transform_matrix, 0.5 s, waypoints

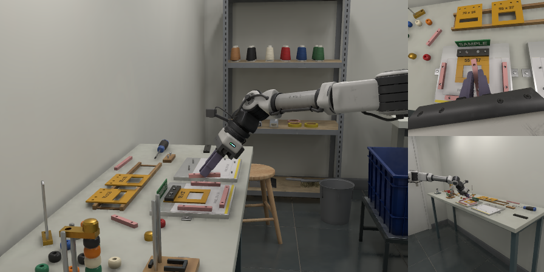R 866 328 78, 51 36 -78, 57 -82 0, 11. Base. Camera 271 1334 425, 50 -84 -21, -86 -51 -1
matrix: 0.639 0.573 0.514 0.866 0.446 -0.820 0.360 0.328 0.627 -0.001 -0.779 0.078; gripper: 0.011
base: 0.000 0.000 0.000

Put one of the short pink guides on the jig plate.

matrix: 0.711 0.412 0.570 0.925 0.319 -0.911 0.262 0.211 0.627 -0.005 -0.779 0.069; gripper: 0.000
